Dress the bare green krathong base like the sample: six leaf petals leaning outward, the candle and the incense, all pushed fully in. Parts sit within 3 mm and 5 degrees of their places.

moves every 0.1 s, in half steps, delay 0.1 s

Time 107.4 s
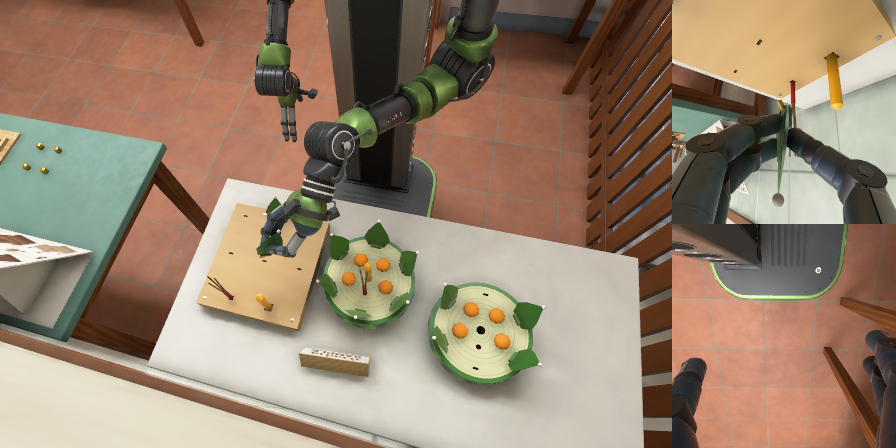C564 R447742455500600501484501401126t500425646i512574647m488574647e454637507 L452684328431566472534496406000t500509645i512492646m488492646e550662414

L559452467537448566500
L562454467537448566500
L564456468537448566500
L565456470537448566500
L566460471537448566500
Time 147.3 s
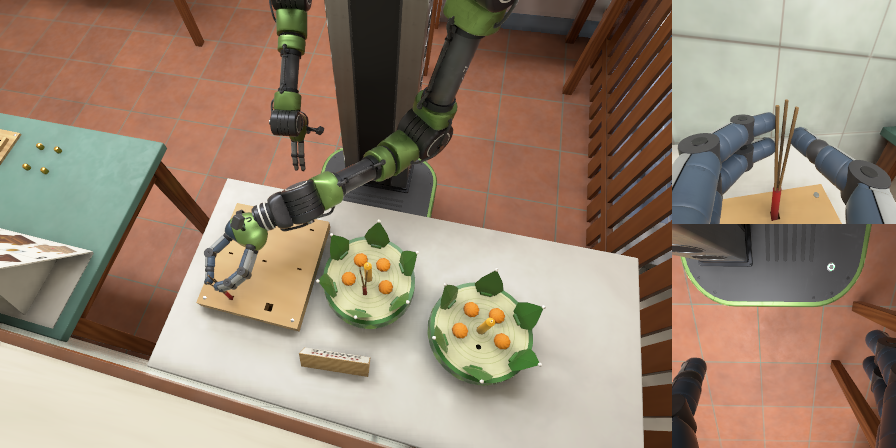C564 R447782455500600501484501401126t500425646i512574647m488574647e454677507 L423691312451510414413497549011t500514646i512486647m488486647e534699402

L503498500t500494499i500505499m500501499
L503494500t500490497i500507498m500503498
L503490500t500489496i500509497m500506498
L501486501m500507498
L501480501t500492497
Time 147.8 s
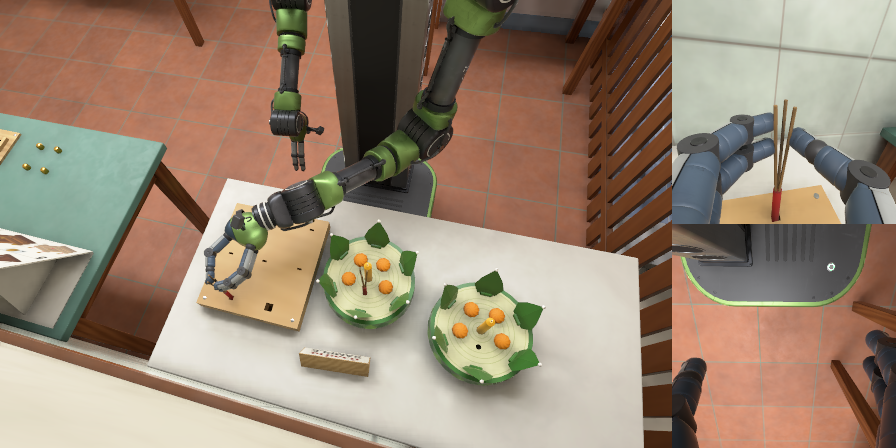C564 R447782455500600501484501401126t500425646i512574647m488574647e454677507 L423690312451510414413497549008t500512645i512486647m488487646e534699402

L501472501
L501466501
L500462500
L501462499
L503474500
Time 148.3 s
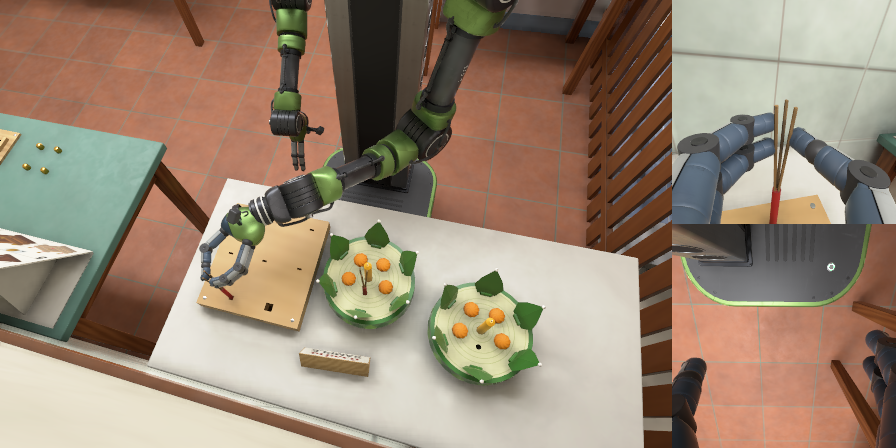C564 R447782455500600501484501401126t500425646i512574647m488574647e454677507 L423684312451510414413497549008t500512645i512486647m488487646e533699402

L503486500
hold
hold
L521476495
L543454485497502500500
L581440473493502499500
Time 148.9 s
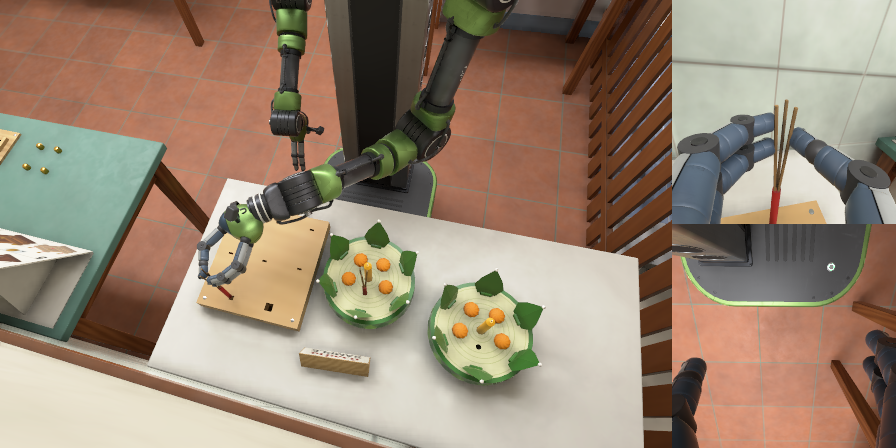C564 R447782455500600501484501401126t500425646i512574647m488574647e454677507 L423682312451510414413497549008t500512645i512486647m488487646e533699401

L610444462491504498500
L631452454490502496500
L639460450490502496500
L642468450490502496500
L643472452490502496500
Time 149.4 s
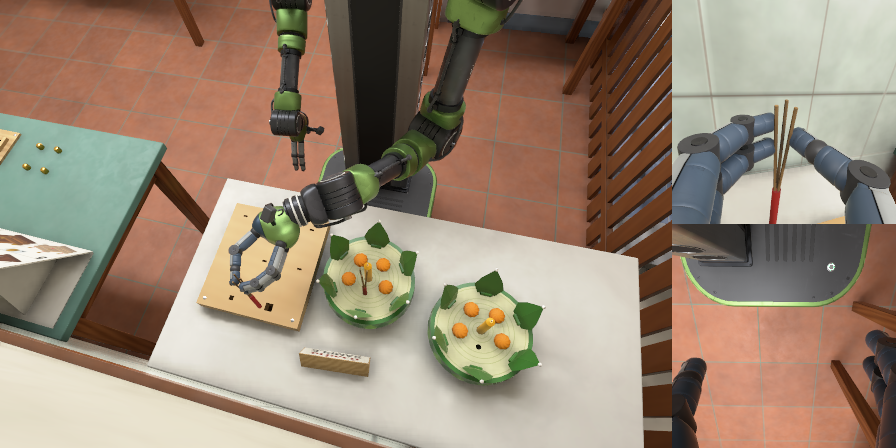C564 R447782455500600501485501401126t500425646i512574647m488574647e454677507 L443671305449507414414501551008t500512645i512486647m488487646e541700403

L643476452490502496500
L643478452490502496500
L643480452490502496500
L645482453490502496500
L646482454491502498500
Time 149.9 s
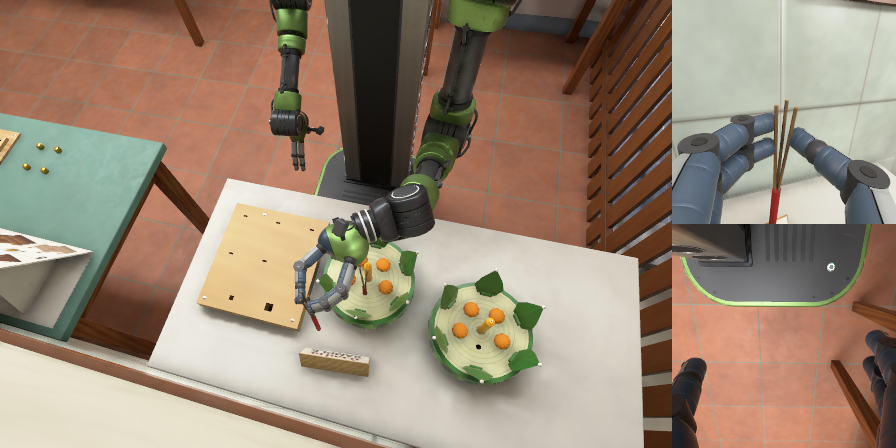C564 R447782455500600501484501401126t500425646i512574647m488574647e454677507 L477665293447502415416508553008t500512645i512486647m488487647e547701403

L648484456491502498500
L648488458i500510496
L648492461496502499500
L648498467500502500500
L650502474503502500500
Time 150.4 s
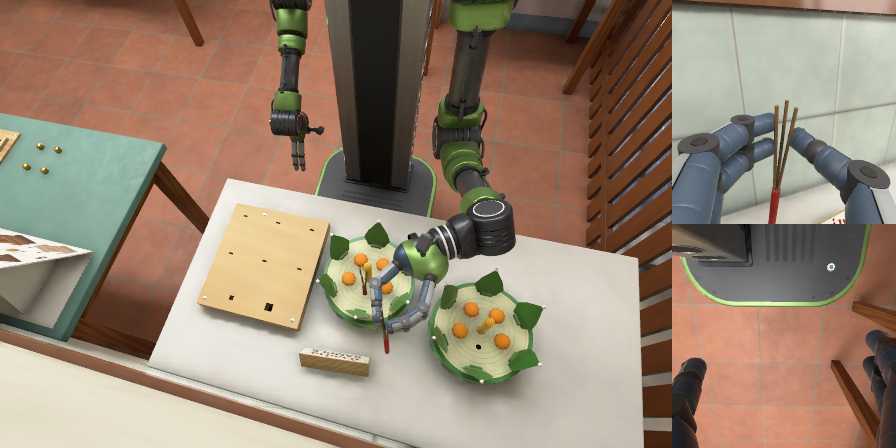C564 R447782455500600501484501401126t500425646i512574647m488574647e454677507 L508662285445498417417512554008t500512645i512487647m488487647e552700398

L651512485513502501500
L649522497520502502500
L642540507526502504500
L627558512527502506500
L590570511521500503500
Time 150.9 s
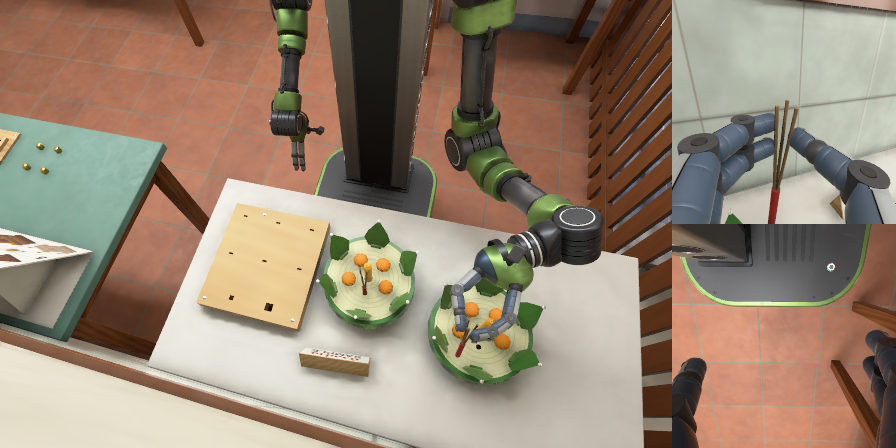C564 R447782455500600501484501401126t500425646i512574647m488574647e454677507 L540665282443504418418507557008t500512645i512487647m488487647e561698391

L548572506514500502500
L517552502
hold
hold
L499500501
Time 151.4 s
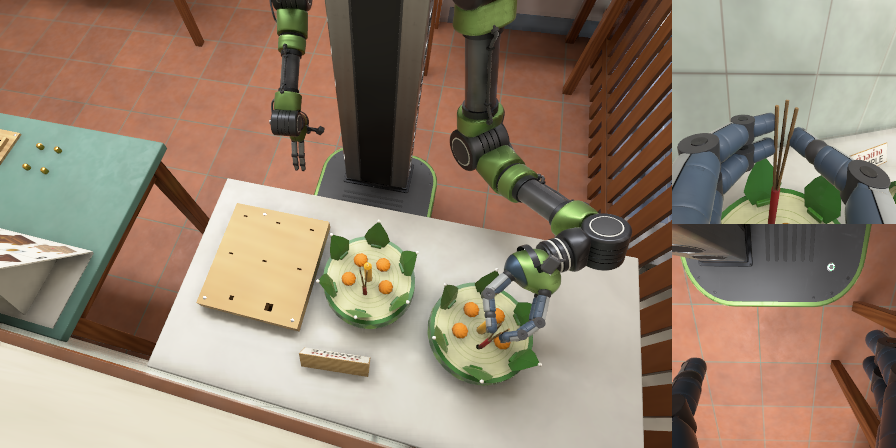C564 R447782455500600501484501401126t500425646i512574647m488574647e454677507 L552677284442511419419499558008t500512645i512487647m488487647e563698392

hold
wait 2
L500508500
L501514501503500500500
L501518501
L501516501
